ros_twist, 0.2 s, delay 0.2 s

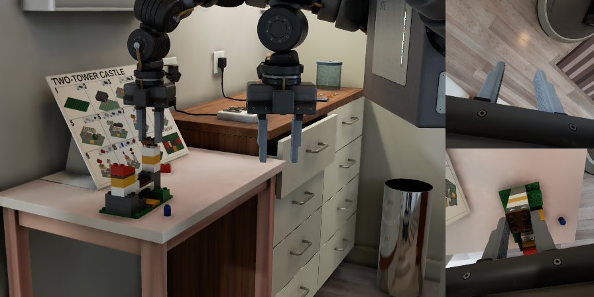R 615 -176 145, 0 0 -100, -91 42 0, 31. L 369 192 197, 0 0 -100, -100 2 0, 41. Base. Camera 500 1151 441, -4 -97 -24, -100 4 1

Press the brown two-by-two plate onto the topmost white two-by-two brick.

right_twist: {linear: {x: -0.002, y: -0.004, z: -0.033}, angular: {x: 0.00, y: 0.00, z: 0.00}}
right_gripper: {position: 0.000}
left_twist: {linear: {x: 0.000, y: 0.000, z: 0.000}, angular: {x: 0.00, y: 0.00, z: 0.00}}
left_gripper: {position: 0.041}
cmd_vel: {linear: {x: 0.000, y: 0.000}, angular: {z: 0.00}}
